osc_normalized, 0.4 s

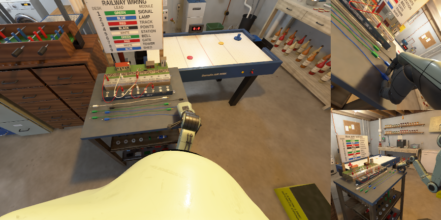R 541 -9 5, 22 -13 -97, 94 31 17, 9, tips 22 36 129, 24 77 131, 8 52 90, -13 48 80. Base. Camera 101 15 668, 57 12 -81, 20 -98 0

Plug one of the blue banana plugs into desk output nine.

[0.003, -0.008, -0.004, -0.385, -0.012, -0.096, 0.84, 0.000, 0.000, 0.000, 0.000, 0.000, 0.000, 0.000, 0.000, 0.000, 0.000, 0.000, 0.000, 0.000, 0.000, 0.000]
